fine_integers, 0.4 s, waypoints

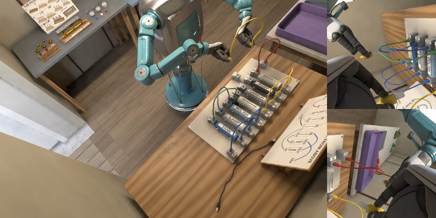R 511 -104 332, 86 15 -50, -17 98 0, 2, tips 17 34 124, 16 59 125, 6 45 63. L 545 40 330, 85 -15 -50, 17 99 0, 3, tips 15 -34 124, 16 -59 125, 6 -45 63. Base. Camera 872 -740 1147, -45 21 -87, 70 69 -20
51083,-10364,33247,-1838,20829,1063,248,1671,3434,12439,1643,5868,12525,640,4497,6283,54519,3952,33023,1733,20898,-1062,316,1545,-3352,12373,1572,-5860,12525,647,-4477,6283,0,0,0

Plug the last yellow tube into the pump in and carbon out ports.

50469,-10128,23438,-1776,20739,948,0,1932,5203,11839,1863,4334,11923,639,4502,6280,53582,3906,23209,1729,20826,-1259,0,1687,-4861,11866,1839,-4236,11916,639,-4473,6350,8,-19,-1
